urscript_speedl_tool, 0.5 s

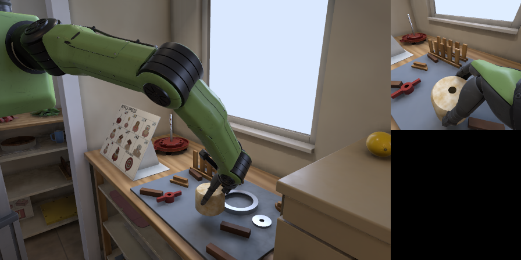R 52 421 716, -44 86 26, 53 1 85, 86, tips 14 -4 124, 24 98 126, 6 96 125, -10 43 56. Camera 529, 0 28 96, 100 0 0

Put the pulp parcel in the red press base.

speedl(in_tool([-0.018, 0.091, -0.202, 0.08, 0.12, 0.08]), a=5)
rq_move(65)
set_thumb([0.002, -0.002, -0.001])
set_index([0.000, 0.000, 0.000])
set_middle([0.000, 0.000, 0.000])
set_ring([0.000, 0.003, -0.001])
